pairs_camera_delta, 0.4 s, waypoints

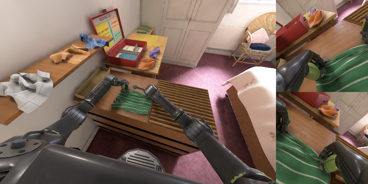R 68 34 759, -12 61 78, 31 -73 61, 10, tips 16 37 123, 20 61 124, 4 64 124, -12 60 122, -27 62 109. L -107 -20 803, 11 68 73, -31 72 -63, 10, tips 16 -39 122, 21 -61 124, 4 -65 125, -13 -61 121, -28 -63 109. Base. Head 12 50. Camera 1309, 0 -64 -77

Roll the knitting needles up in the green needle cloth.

R: position x=+0 y=+0 z=+0 rotation rx=-0.2 ry=-0.5 rz=+0.0 grip=+4 thumb thumb_x=+0 thumb_y=-4 thumb_z=+2 index index_x=+0 index_y=+1 index_z=+1 middle middle_x=+0 middle_y=+0 middle_z=+1 ring ring_x=+0 ring_y=-2 ring_z=+0 little little_x=-1 little_y=-2 little_z=+0 | L: position x=+0 y=+0 z=+1 rotation rx=+0.4 ry=+0.3 rz=-0.3 grip=+10 thumb thumb_x=-1 thumb_y=+10 thumb_z=+2 index index_x=+0 index_y=-3 index_z=+1 middle middle_x=+0 middle_y=+2 middle_z=+1 ring ring_x=+0 ring_y=-4 ring_z=+0 little little_x=+0 little_y=-3 little_z=+0 | base forward=+0 left=+0 turn_left=+0.0 | head pan=-0.1 tilt=+0.0
